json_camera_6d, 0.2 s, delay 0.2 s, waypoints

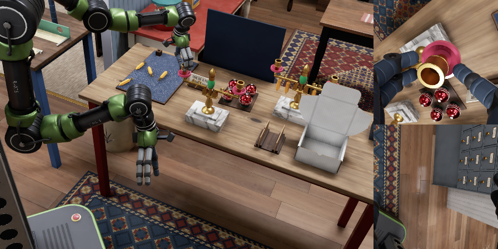R -109 153 1234, 6 100 4, -17 5 -98, 126, tips 0 -75 146, 12 74 147, -12 74 147. L -12 -250 1760, 12 90 42, -44 -33 84, 40, tips 0 29 145, 12 -28 146, -12 -28 147. Base. Camera 1221, 5 -75 -66
{"right": {"position": [-0.109, 0.153, 1.234], "rotation": [0.983, -0.051, -0.174, -0.171, 0.054, -0.984], "gripper": 0.126, "thumb": [0.000, -0.075, 0.146], "index": [0.012, 0.074, 0.147], "middle": [-0.012, 0.074, 0.147]}, "left": {"position": [-0.012, -0.250, 1.760], "rotation": [-0.891, 0.281, -0.357, -0.439, -0.330, 0.836], "gripper": 0.040, "thumb": [0.000, 0.029, 0.145], "index": [0.012, -0.028, 0.146], "middle": [-0.012, -0.028, 0.147]}, "base": [0.000, 0.000, 0.000]}

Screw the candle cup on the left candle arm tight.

{"right": {"position": [-0.108, 0.153, 1.235], "rotation": [0.983, -0.054, -0.177, -0.174, 0.057, -0.983], "gripper": 0.126, "thumb": [0.000, -0.075, 0.146], "index": [0.012, 0.074, 0.147], "middle": [-0.012, 0.074, 0.147]}, "left": {"position": [-0.012, -0.248, 1.759], "rotation": [-0.012, 0.653, -0.758, -0.962, 0.200, 0.187], "gripper": 0.040, "thumb": [0.000, 0.030, 0.145], "index": [0.012, -0.028, 0.146], "middle": [-0.012, -0.028, 0.147]}, "base": [0.000, 0.000, 0.000]}
